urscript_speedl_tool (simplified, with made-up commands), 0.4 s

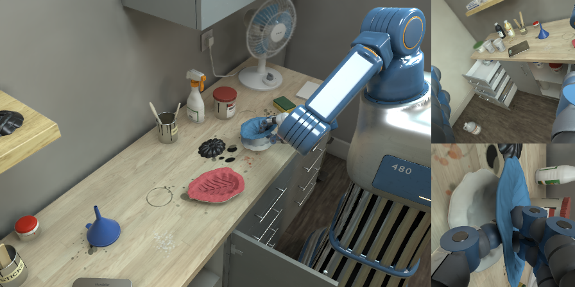R 194 836 1008, -73 57 38, -35 -79 50, 0, tips 0 -5 112, 15 15 115, -15 16 115. L 521 421 439, -97 23 -7, 4 42 91, 115, tips 0 72 116, 15 -71 117, -15 -71 117. Camera 912, 1 66 75, 100 -1 0

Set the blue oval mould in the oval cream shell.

right: speedl(in_tool([-0.005, -0.011, 0.007, 0.04, 0.01, 0.02]), a=5)
right: rq_move(255)
right: set_thumb([0.000, 0.000, 0.000])
right: set_index([0.000, 0.000, 0.000])
right: set_middle([0.000, 0.000, 0.000])
left: speedl(in_tool([0.000, 0.000, 0.000, 0.00, 0.00, 0.00]), a=5)
left: rq_move(0)
left: set_thumb([0.000, 0.000, 0.000])
left: set_index([0.000, 0.000, 0.000])
left: set_middle([0.000, 0.000, 0.000])
